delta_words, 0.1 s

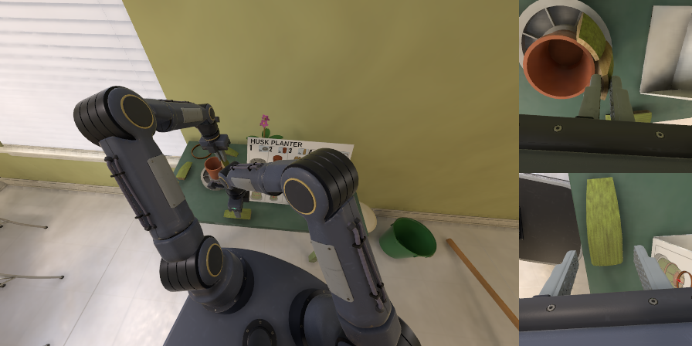R -81 652 319, 0 100 1, 9 -1 100, 63. L -165 577 521, 16 99 -3, 97 -16 -18, 10. Base. Camera 736, 0 80 61, 100 0 0

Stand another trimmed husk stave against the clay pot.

R right 0 tipaway 0 L left 3 down 6 close 10 B500500500
